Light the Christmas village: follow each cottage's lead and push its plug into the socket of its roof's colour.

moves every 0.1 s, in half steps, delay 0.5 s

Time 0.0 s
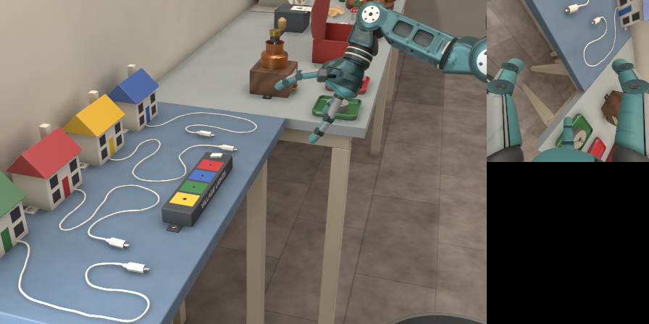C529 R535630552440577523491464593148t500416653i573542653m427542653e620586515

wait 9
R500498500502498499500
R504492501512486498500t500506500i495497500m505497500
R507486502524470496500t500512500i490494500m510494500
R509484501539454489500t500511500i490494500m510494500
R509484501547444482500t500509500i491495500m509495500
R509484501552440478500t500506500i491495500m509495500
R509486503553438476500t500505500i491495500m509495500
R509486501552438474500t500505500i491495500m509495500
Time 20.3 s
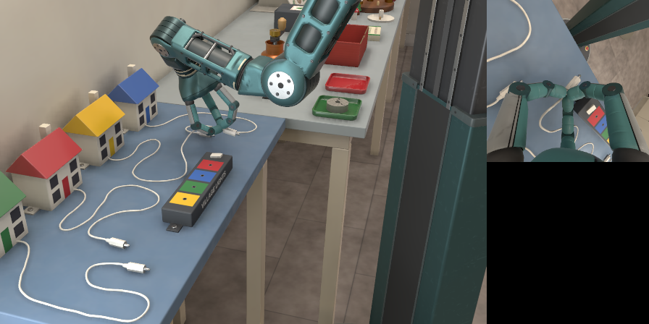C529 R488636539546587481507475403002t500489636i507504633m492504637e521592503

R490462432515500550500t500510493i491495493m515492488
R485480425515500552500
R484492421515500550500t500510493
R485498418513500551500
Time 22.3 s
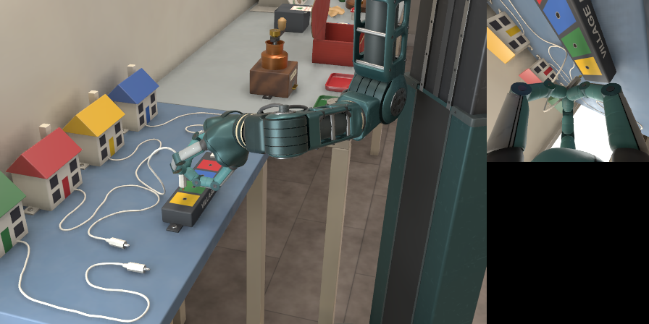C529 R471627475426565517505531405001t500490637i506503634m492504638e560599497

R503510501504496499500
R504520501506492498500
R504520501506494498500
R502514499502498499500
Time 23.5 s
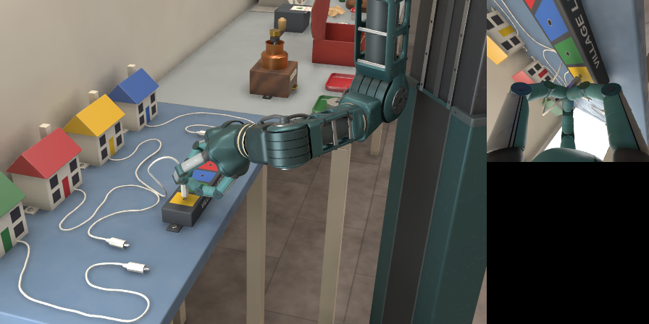C529 R472632475426565516509533406001t500490637i506503634m492504638e561598498

hold
hold
hold
R500510500t500508494i494496495m513493489
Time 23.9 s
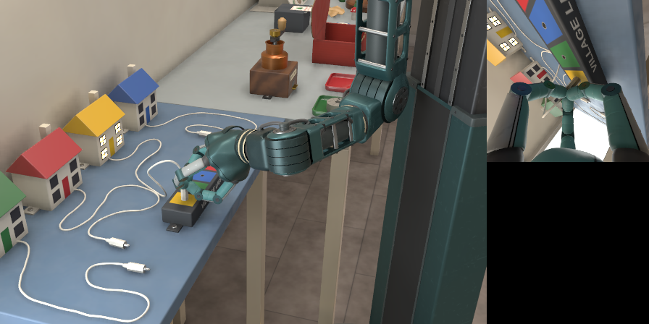C529 R472634476425565516508533406001t500489637i506503633m492505638e561598497

R500504500t500497498i504502500m501499495
R500502500t500486500i515509503m488507499
Rt500481502i519511504m483510500
R504496501t500484502i519511503m483510501
R508490499t500493500i509505501m491505500
R518470498
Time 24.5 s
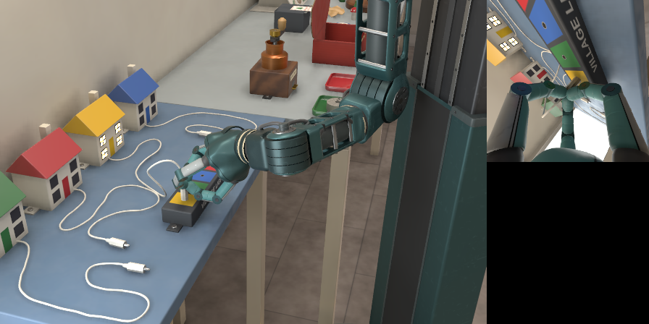C529 R472634475426565516508533406001t500489637i506503633m492505638e561598497

R527446499499500498500
R525422517497500484500
R514412542492500471500
R500436570490500465500
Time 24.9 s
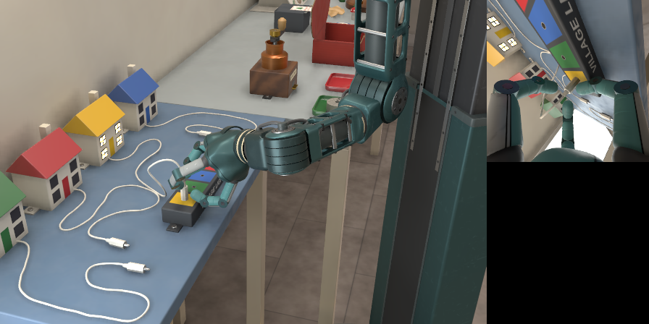C529 R472634475426566516509533406037t500472637i523513636m478513636e561598498

R490466590492500463500
R487486599491500461500
R487494599490500459500
R486498602490502457500
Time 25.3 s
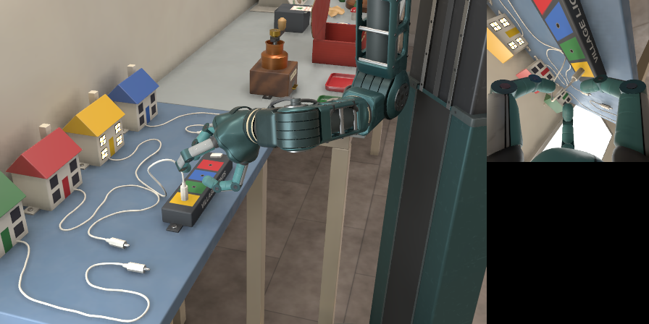C529 R477623477430569515511532406043t500470637i526515636m475515636e563598500

R484500609490502453500
R484502615490500451500
R484500617487500449500
R485500619487500449500
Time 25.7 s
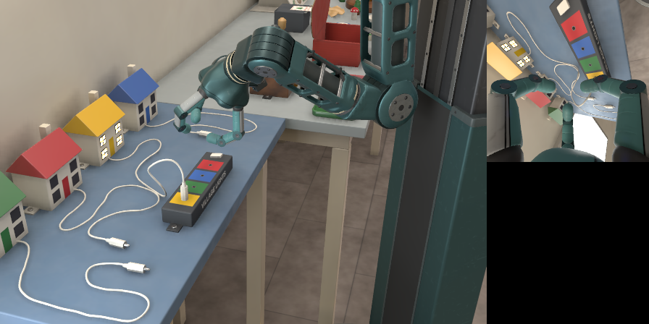C529 R476614494452587509518520404043t500470637i526515636m475515636e562599491

R483502620489500449500
R484508617489500449500
R488528601492500456500
R489548586494500462500
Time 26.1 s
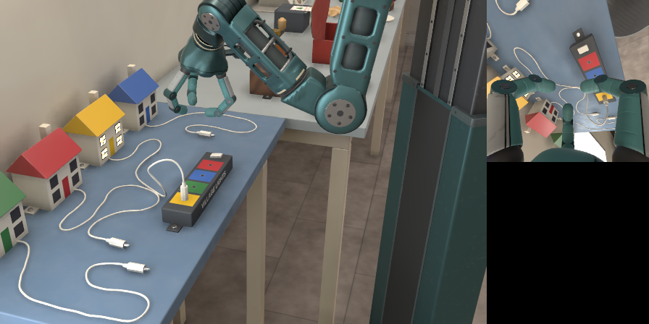C529 R474614517484599501522504403043t500470637i526515636m475515636e539598490

R492564564494500468500
R494578540496500476500
R496576518499498485500
R497560505
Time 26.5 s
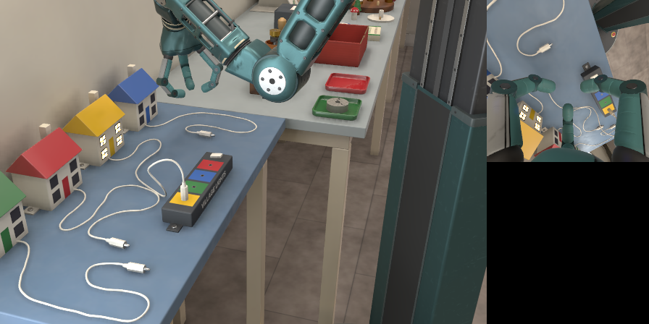C529 R472615543523597490520485403043t500470637i526515636m475515636e514589506

R498536501
hold
hold
hold
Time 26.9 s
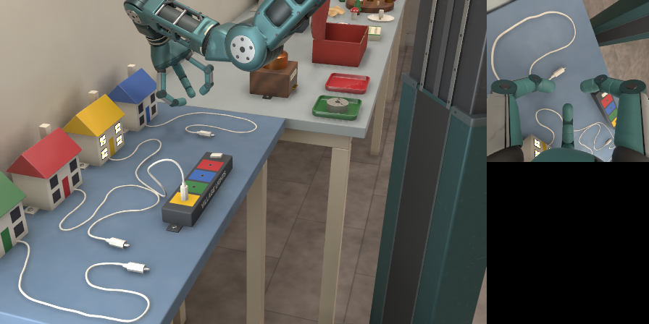C529 R471627558546587484515475404043t500470637i526515636m475515636e504579516

hold
R508516497499504496500t500505500i497498500m502499500
R515528495497508492500t500507500i496498500m504498500
R515534495497508492500i496498500
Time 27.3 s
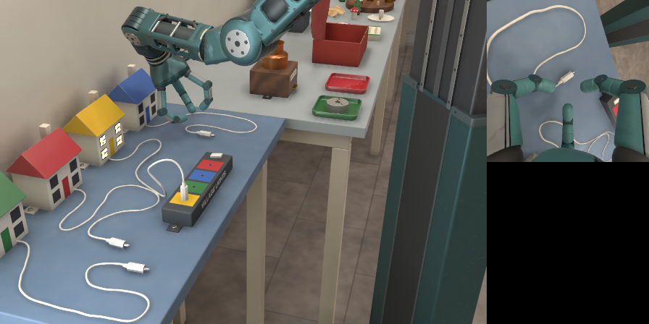C529 R471636559548586485515474404043t500470637i526515636m475515636e502577517

R511536496498506494500t500504500i496498500m504498501
R508534499499504496500i496498500m504498500
R504530499t500502500i496498500m504498500
R500522500t500503500i496498500m504497500
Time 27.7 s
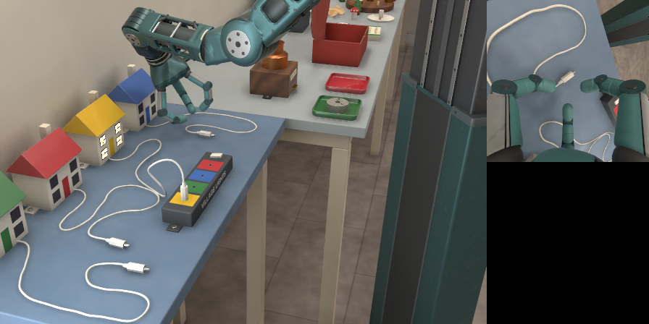C529 R471637558549586484514474404041t500471637i525515636m475514636e502577517

R500516500500500500500t500504500i496498500m504498500
Rt500504500i496498500m504498500
R501508497t500504500i496498500m504498500
Rt500504500i496497500m504498500
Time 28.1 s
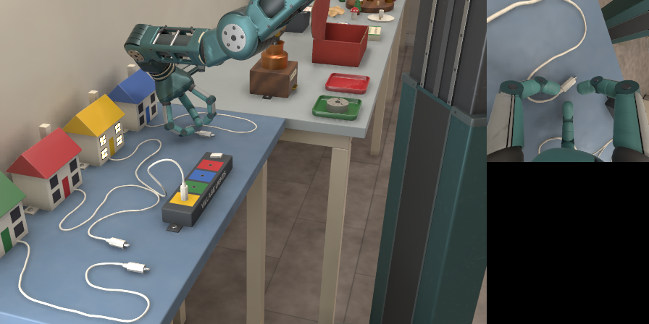C529 R474645557552583480508472404030t500478637i520512636m480512637e500575519

Rt500504500i496497500m504498500
Rt500504500i499500500m504498501
R504504499t500504500m504498501
R504498499t500501499i497498499m502499499
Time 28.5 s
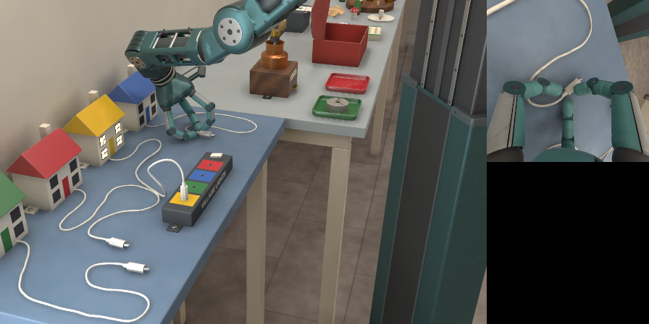C529 R474647558552583480508472404020t500482637i516509636m484509636e498573520

R504488499t500501498i495497497m502499497
R502476499501500502500t500503497i494496497m504498496
R499464498501500504500t500504498i495497498
R500454500503500508500i496498498m505497497
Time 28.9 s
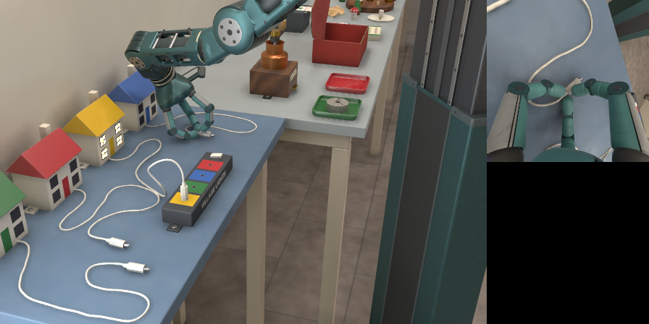C529 R474648557552583480508472404011t500487637i513508636m489507636e499573520

R502454499503500509500
R504470499502500506500t500504498i497498499m506496496
R502490499501500502500i498499499m505497497
hold
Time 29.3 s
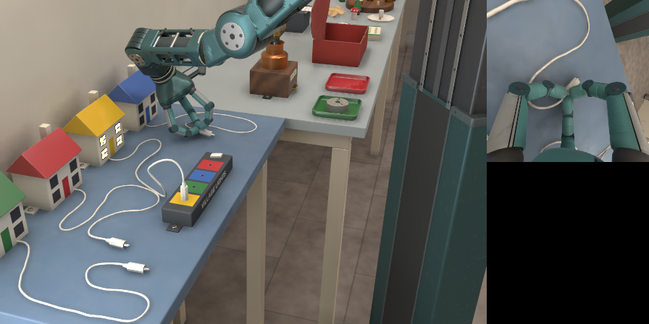C529 R474645557551583480508472404006t500488635i509505634m490506635e501575519

R498500501t500505497i497498498m506496496
Rt500506497i496497498m507496495
Rt500506496i495497497m508495494
Rt500506496m508496495
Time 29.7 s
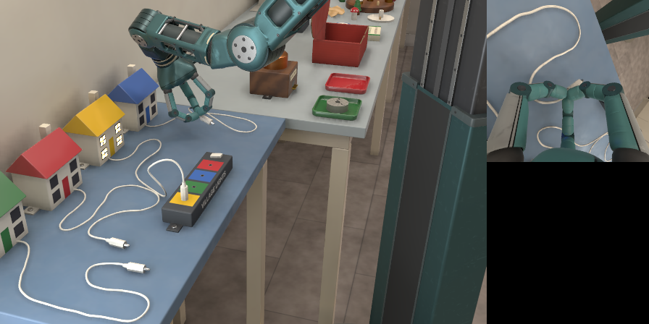C529 R474637557546587482509475404002t500490635i506504633m492505635e505580516

R501486496m508495494
R501458489503500501500t500507496
R502440480508500510500i494497496
R506436466514498523500t500507495m509495493
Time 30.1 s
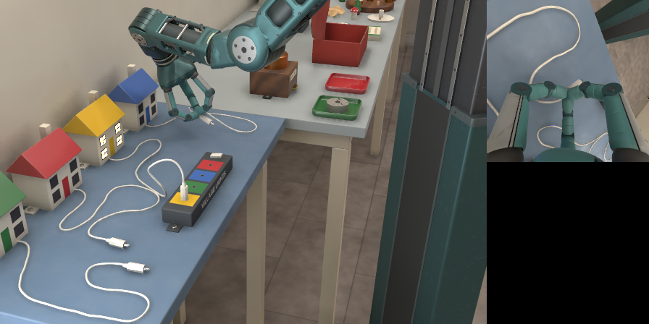C529 R474636557546587482509475404001t500490636i506504634m492505635e505580516

R508440453518498530500t500509494i492495494m511493491
R511452437520498535500t500510493i491495493m513493490
R511468425523496539500
R511484418524498540500i490494493
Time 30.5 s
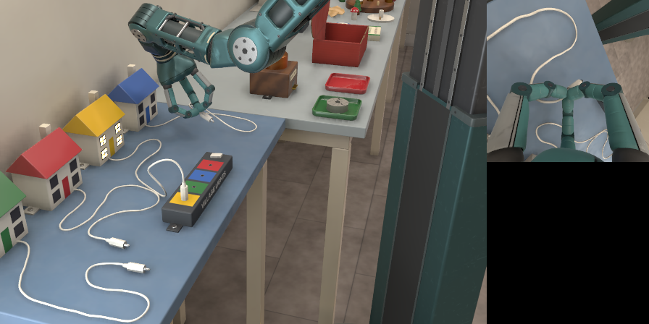C529 R474632556546587482509476404001t500490636i506504634m492505636e506581515

R510494417525498542500i490494492
R511500418525498542500
R511502420525498542500
R511502420525496542500
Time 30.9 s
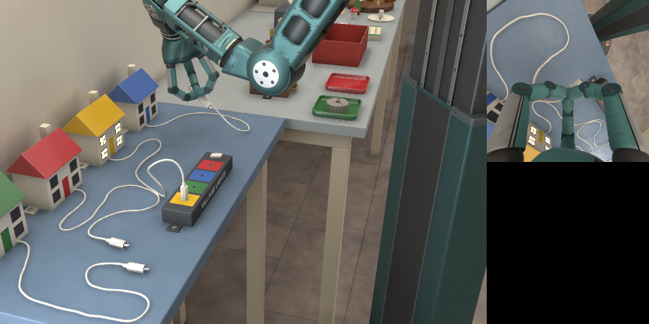C529 R475620547526596495515491401001t500491637i506503634m492505636e516590505

R511504418525496542500
R510508417525498542500
R509514415524498540500
R507528422520496535500
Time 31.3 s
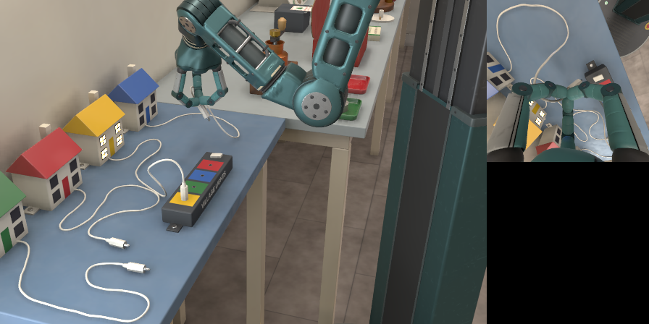C529 R476618530494599515515515402000t500491637i506503634m492505636e537598491

R506538435516498530500
R504540456508498518500
R502536474502500506500
R501524489i491495493m512493491
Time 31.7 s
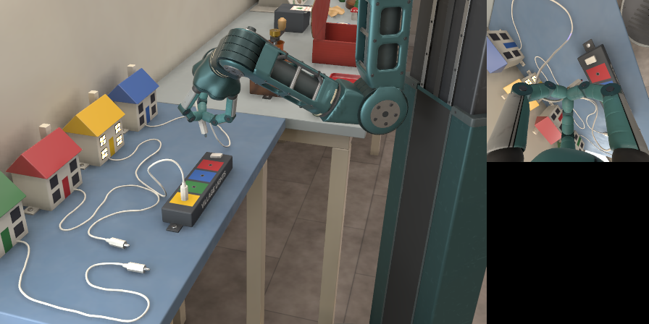C529 R478618513464587533509539408000t500491637i506503634m492505636e560599489

Rt500508495i493496495m510494493
R500502500
hold
Rt500508494
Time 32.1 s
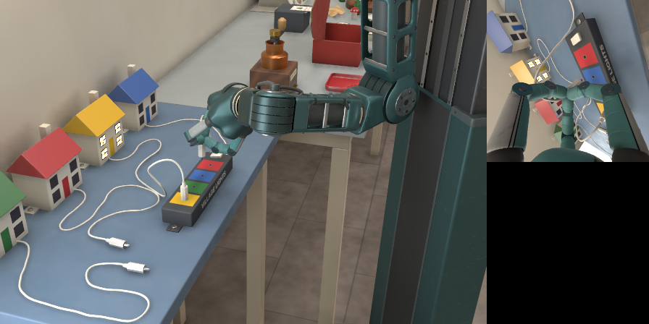C529 R479624499445572543501552414000t500491637i506503634m492505636e565598497

hold
hold
R500506500500502506500
R499510498500506513500
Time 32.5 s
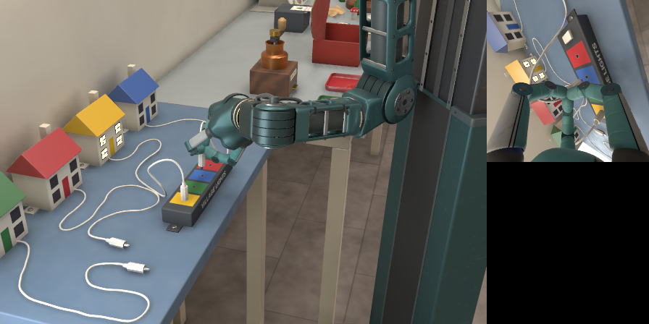C529 R479627498445572543500551414000t500491637i506503635m492505637e564598497

R501512497501508515500
R499512498501508515500
R500512500
R500510500
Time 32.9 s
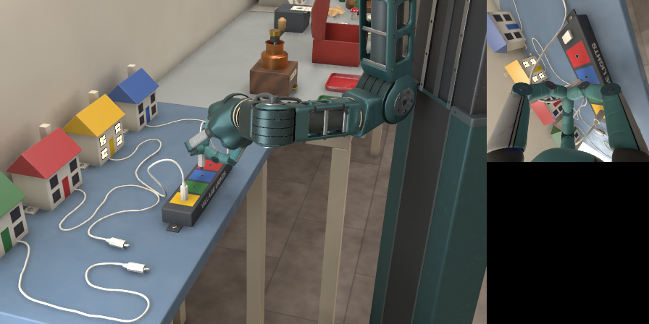C529 R479627498445572543500551414000t500491637i506503635m492505637e564598497

R500510500
R500512500
R500518500t500509493i492495493m511493491
R498526501t500510493i491495493m513493490
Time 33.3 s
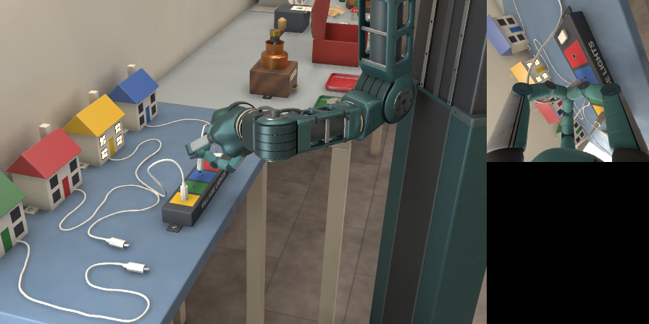C529 R479630497440566546491551414000t500491637i506503635m492505637e563598497

R494534502t500511492i490494492m514492489
R493538504
R491538505
R489536504
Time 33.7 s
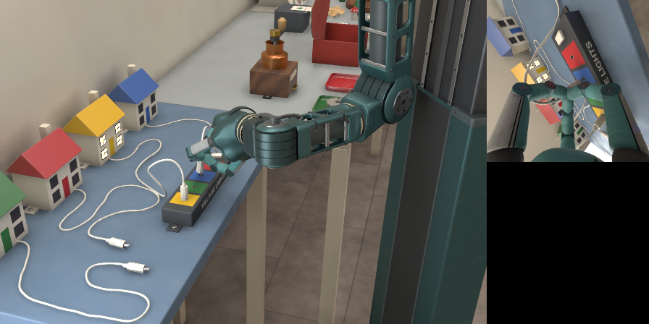C529 R479631497439565546489551415000t500491637i506503635m492505637e563598497

hold
hold
hold
hold
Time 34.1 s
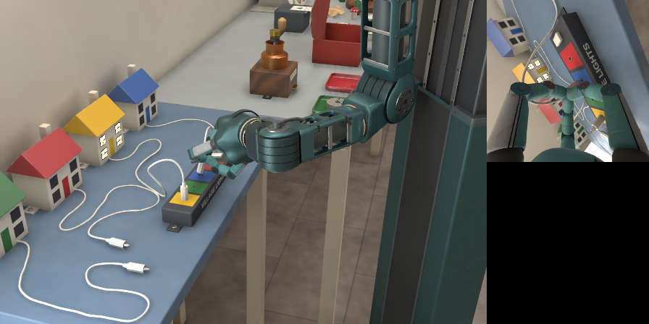C529 R480632497438563547488551415001t500489635i506503634m491505636e563598497

hold
hold
hold
hold
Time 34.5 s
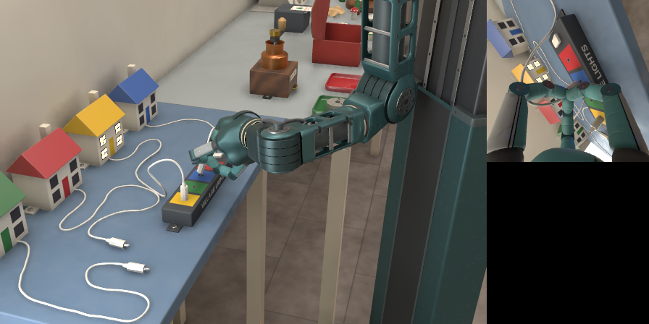C529 R480632497438563547488551415002t500489635i505503633m491505636e563598497

R495520510
R492512509
R492504509
R494498508
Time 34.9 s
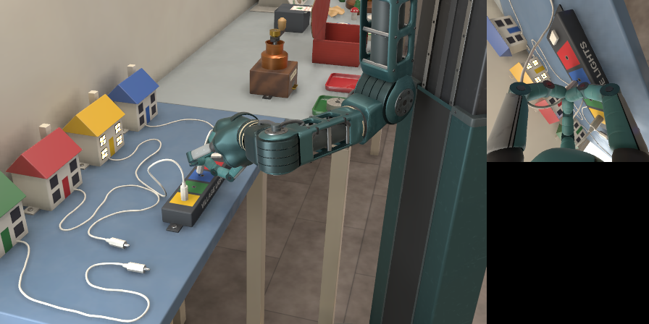C529 R479633496438564546488551414002t500489636i504502632m490506635e563598497

R498488507496498489500
R501480502492496482500
R502482499489496480500t500509494i494497496m511493492
R501488497489498480500
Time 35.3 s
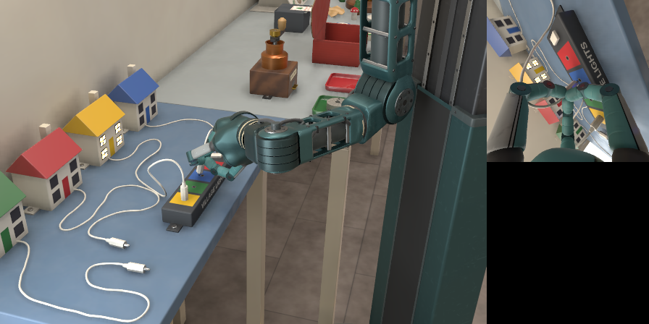C529 R479633497439565546489550414001t500489637i504502633m490506635e563598497

R499494498494498487500
hold
hold
hold
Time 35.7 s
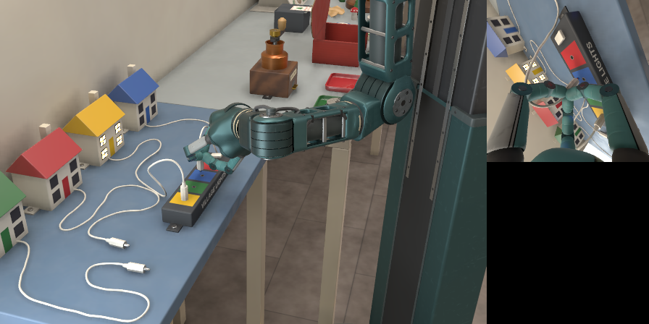C529 R478630498444571543494548413001t500490637i504503634m491505637e563598496

hold
R502502499497506503500
R502504499493512504500
R500504500491514505500
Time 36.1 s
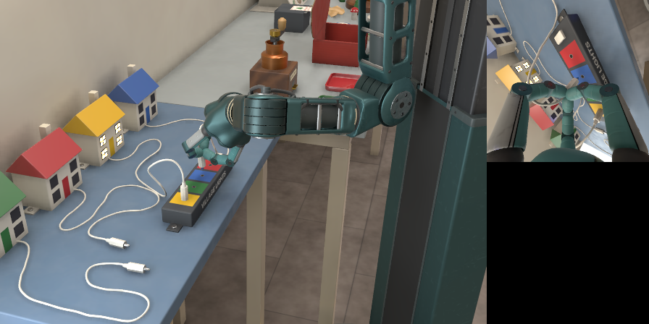C529 R479629497450578538500544410001t500490638i504503635m491505638e563598495

R500504500491514505500
R502504499489514506500
R502504499491514505500
R502506499495508504500
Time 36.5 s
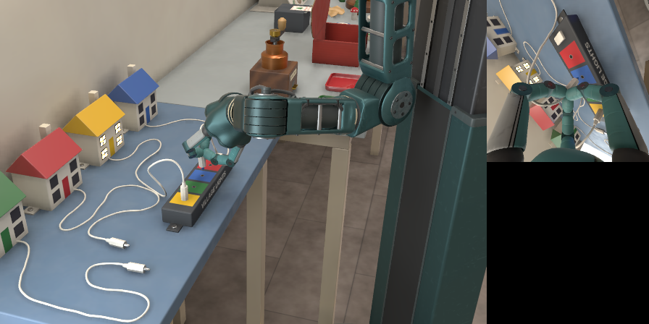C529 R479629497450578538498543410001t500490638i504503635m491505638e563598495

R500510500
R500512500
R500512500
R500514500
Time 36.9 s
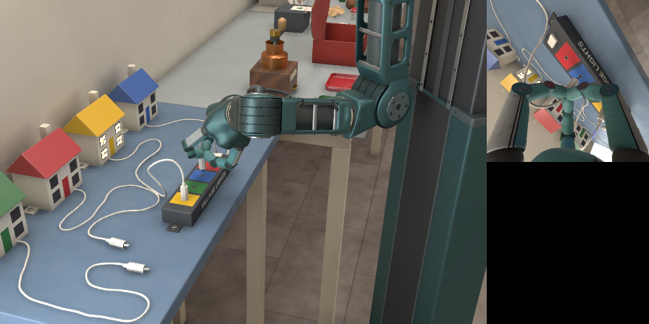C529 R479630497451578538487536408001t500490638i504503635m491505638e561599493

R498520501i494496495m512493491
R499524503t500511492i493496493m513492489
R499528503t500512492i492495493m515492489
Rt500512491i491495492m515491488
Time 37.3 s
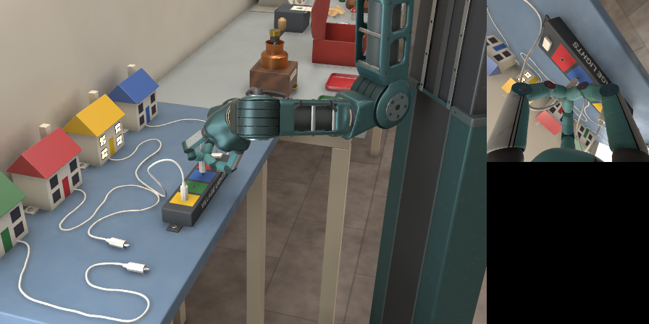C529 R479632497451578538483534408001t500490638i504503635m491505638e561599493

R501520502499500496500
hold
hold
hold
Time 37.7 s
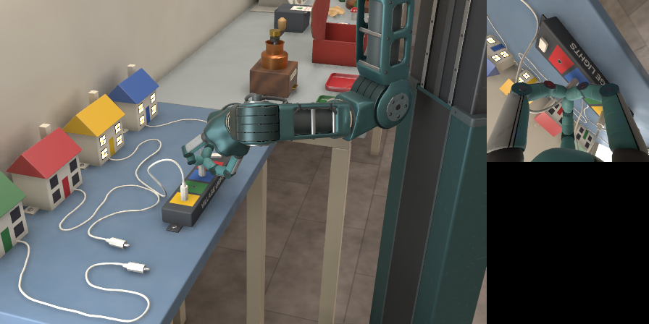C529 R479634497450578538483534408001t500490637i504503634m491505637e561599493

R501510502t500510493i494496494m513493490
R503502501t500498498i504503500m502499496
R503500501t500486500i516510502m489506499
Rt500482500i520512503m484509500
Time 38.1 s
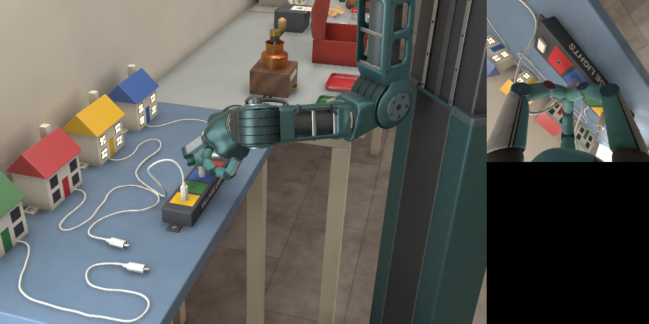C529 R479634497450577538482534408001t500489637i504503633m490505637e561599493

R504494499t500484501m484509501
R506488498t500493500m491505501
R512470498500502500500m497502500
R521448506497504499500
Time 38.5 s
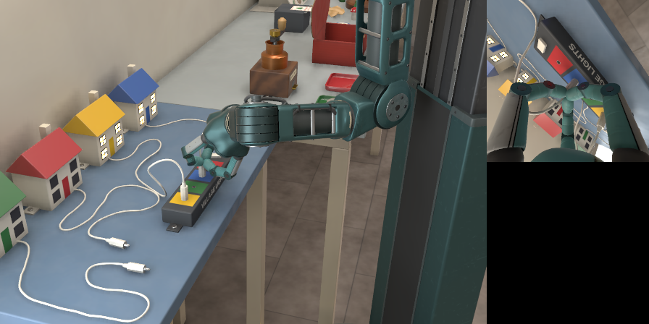C529 R479635497451579538483534407003t500488636i506504633m490506636e561599493

R528438539495506497500
R531436574495510497500
R529448592496512499500
R520462592496510499500
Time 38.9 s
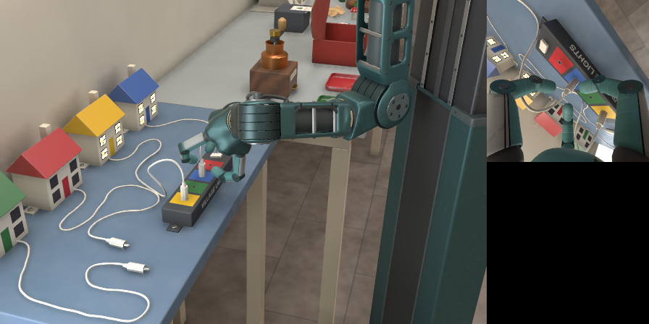C529 R480633497451579538483534408041t500471637i524514636m475515636e561599493

R513474576497506499500
R508482556500504500500
R504492530
R501498510
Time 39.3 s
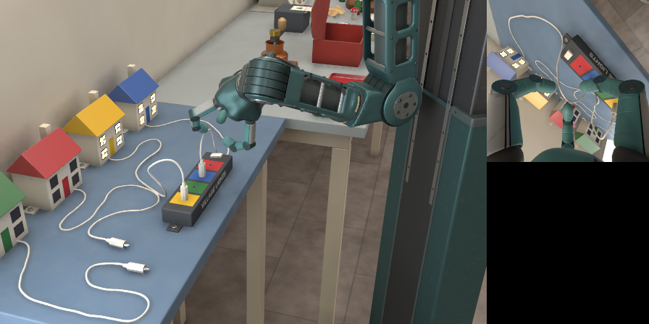C529 R486619507454581537478531407042t500471637i525514637m475515636e566598494

hold
R500500500
B500500501
B500500508
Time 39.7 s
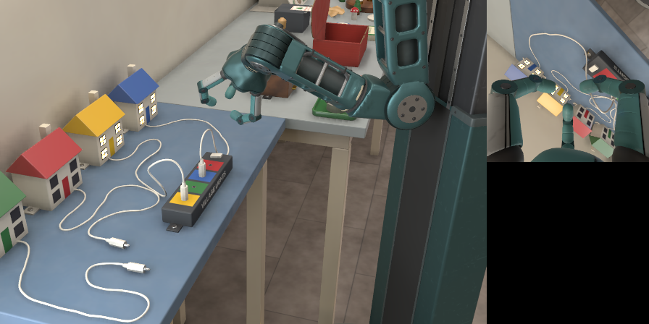C529 R489614522456582537474528408042t500471637i525514637m475515636e570597489

B500500521
B500500536
B500500549
R499500498 B500500560
B500500567
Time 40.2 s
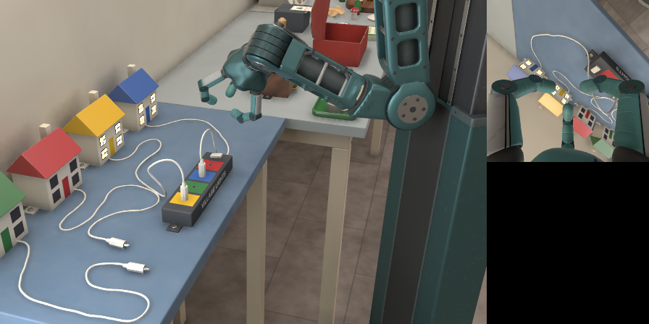C529 R489614523456582538474529408042t500471637i525514637m475515636e571597489

R499500498 B500500571
B500500572
B500500570
B500500565
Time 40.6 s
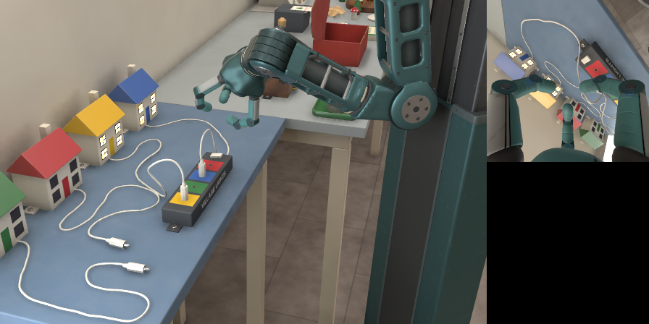C529 R486614513452582532485529405042t500471637i525514637m475515636e571597489

B500500556
B500500544
R501500502 B500500531
B500500517
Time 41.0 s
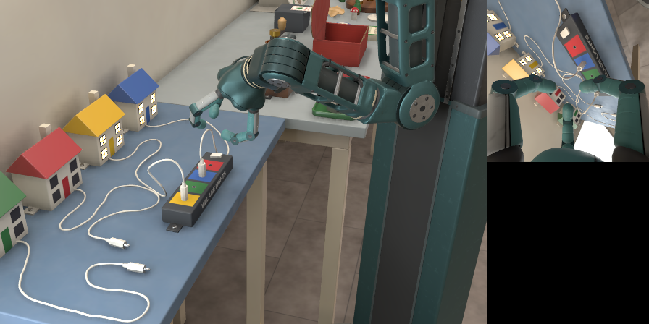C529 R484614494446582521506529404042t500471637i525514637m475515636e572597489

B503500507
B513500508
B526500517
B539501528
